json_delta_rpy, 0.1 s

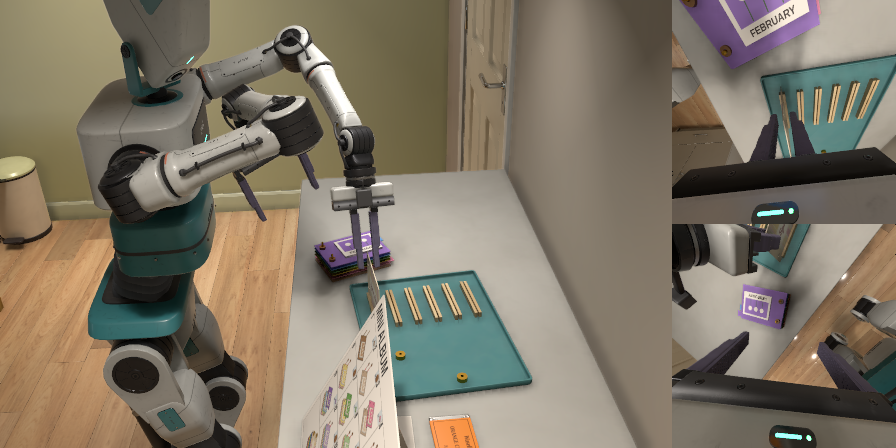R 304 60 1012, 29 13 -95, -87 -37 -32, 128. L 471 -80 917, 3 -39 -92, 100 7 0, 22. Base. Camera 387 -1418 1761, 1 87 -49, 100 -5 -6

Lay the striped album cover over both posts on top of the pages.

{"left": {"grip": 0.00}}
